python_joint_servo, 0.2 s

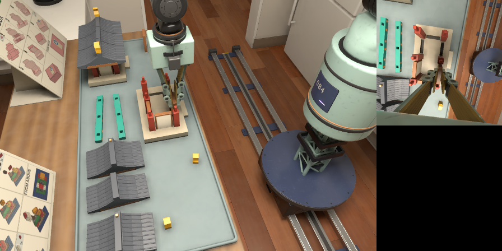R joints 1 39 116 0 25 89, 713 -14 112, 0 0 -100, -100 1 0, 11. Torso joints 151. Camera 820 652 771, -15 -63 -76, -97 23 0
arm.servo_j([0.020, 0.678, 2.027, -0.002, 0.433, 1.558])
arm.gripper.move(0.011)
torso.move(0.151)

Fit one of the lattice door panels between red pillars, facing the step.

arm.servo_j([0.020, 0.683, 2.028, -0.002, 0.427, 1.558])
arm.gripper.move(0.000)
